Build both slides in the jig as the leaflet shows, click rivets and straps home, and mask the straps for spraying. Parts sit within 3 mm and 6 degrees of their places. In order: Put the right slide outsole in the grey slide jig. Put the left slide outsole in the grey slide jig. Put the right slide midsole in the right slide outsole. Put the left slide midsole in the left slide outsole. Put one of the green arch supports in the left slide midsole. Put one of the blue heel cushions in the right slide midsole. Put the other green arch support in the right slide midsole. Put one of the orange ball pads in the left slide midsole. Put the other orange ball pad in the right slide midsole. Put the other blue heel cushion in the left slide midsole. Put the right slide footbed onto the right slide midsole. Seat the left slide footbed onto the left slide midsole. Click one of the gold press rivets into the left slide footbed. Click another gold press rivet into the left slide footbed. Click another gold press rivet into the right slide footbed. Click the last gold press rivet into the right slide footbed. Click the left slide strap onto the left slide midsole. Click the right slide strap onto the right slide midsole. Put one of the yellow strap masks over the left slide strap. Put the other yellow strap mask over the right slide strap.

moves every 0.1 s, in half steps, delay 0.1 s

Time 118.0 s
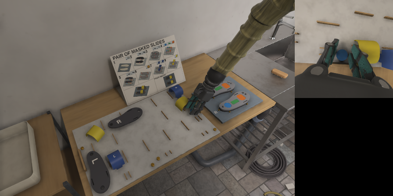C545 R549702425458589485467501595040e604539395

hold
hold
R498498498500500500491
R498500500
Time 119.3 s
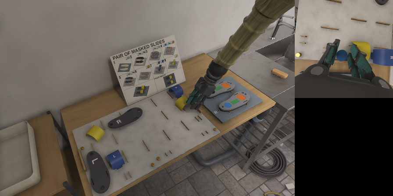C545 R549689426457589485468500595034e602531386

R570478569500496500500e517504507
R583496581500494500500e524522526
R586506586500494500500e515532535
R585510582500494500500e492536537
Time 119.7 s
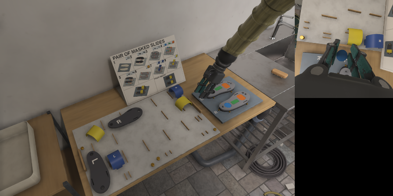C545 R564683440458589484464500593034e606530386

R572512572500494500500e495534536
R556516557e509534534
R533524535
R514528516
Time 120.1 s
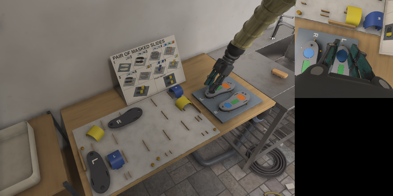C545 R579686455458589482461500592034e606538393

R499522504
R492514497
R493506493
R495504493
